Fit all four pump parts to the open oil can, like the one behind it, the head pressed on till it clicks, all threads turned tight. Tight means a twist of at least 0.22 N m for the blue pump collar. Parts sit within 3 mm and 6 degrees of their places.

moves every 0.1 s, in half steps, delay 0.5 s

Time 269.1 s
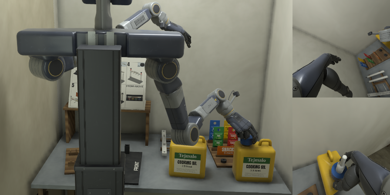C515 R622657662532591525563499423068t515505624i524588625m507588626r490540565l479539559e544632608 L542561717509593536403516483096t515512623i521394624m504394625r487393622l472396602e461554651

R495470495
R490438491
R486412490
R485400492502498500500
R477408510504488497500e524486510
R469424531507476493500e515492506
R466452552513464490500e496502499
R462480567514456488500e480510491
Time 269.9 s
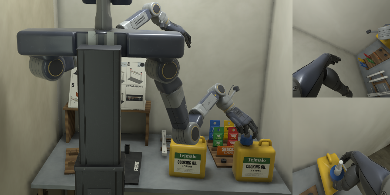C515 R620645661532591526564499423068t515505624i524588625m507588626r490540566l478539560e546631610 L542561717509593536403516483096t515512623i521394624m504394625r487393622l472396602e461554651

R461494573516454487500e475514484
R464500575518454489500
R466506576521454493500
R466508576521454494500
R463508573519454495500
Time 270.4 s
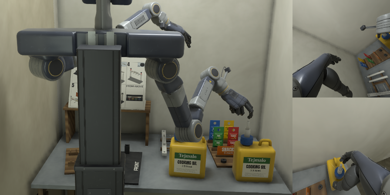C515 R613628672529586541581500442068t515505624i524588625m507588626r490540566l478539560e547631610 L542561717509593536403516483096t515512623i521394624m504394625r487393622l472396602e461554651

R459510570518452497500
R449508563514450500500
R441508558510450500500
R432506554506450499500e511496494
R425506547502450500500
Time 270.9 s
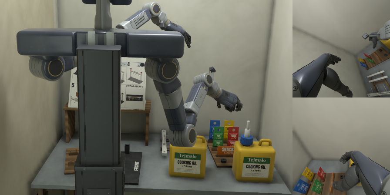C515 R602630695511575565598500483068t515505624i524588625m507588626r490540566l478539560e540634606 L542561717509593536403516483096t515512623i521394624m504394625r487393622l472396602e461554651

R420504541500450500500
R415502538498450498500
R410502533495450497500
R403502528493450497500
R399500525491450493500e532484521
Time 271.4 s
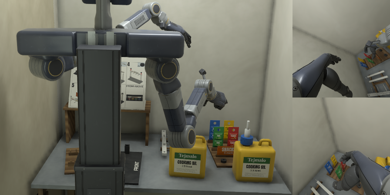C515 R584632711479570568595500530068t515505624i524588625m507588626r490540566l478539560e541634604 L542561717509593536403516483096t515512623i521394624m504394625r487393622l472396602e461554651

R396498523492450491500e535480527
R396498519492452489500
R393498515492452489500
R390498512494454487500
R390498510493456485500
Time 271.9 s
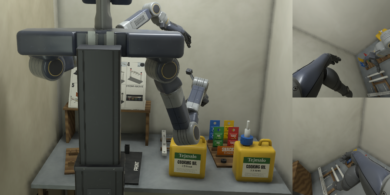C515 R557633720453574547570500571068t515505624i524588625m507588626r490540566l478539560e547631608 L542562717509593536403516483096t515512623i521394624m504394625r487393622l472396602e461554651

R390496508495456483500e517472552
R389496504497456482500e513470555
R389498502497456482500e503470558
R387498500499456482500e494468562
R389498500501458482500e488466563
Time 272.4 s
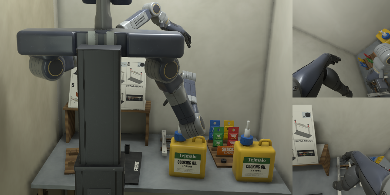C515 R528633724447583518532500595068t515505624i524588625m507588626r490540566l478539560e552626619 L542561717509593536403516483096t515512623i521394624m504394625r487393622l472396602e461554651

R387498500503458481500
R387498500505458481500
R387500500505458483500
R388500498507458483500
R388502496510458484500e451460559
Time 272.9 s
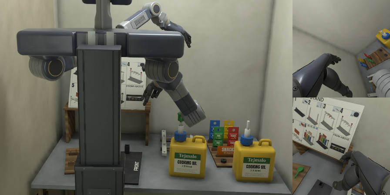C515 R498634724461592496490500599068t515505624i524588625m507588626r490540566l478539560e553617635 L542561717509593536403516483096t515512623i521394624m504394625r487393622l472396602e461554651

R388504496510458484500
R388504498512458486500
R388506498514460488500
R394510495514462488500
R408514495513466490500
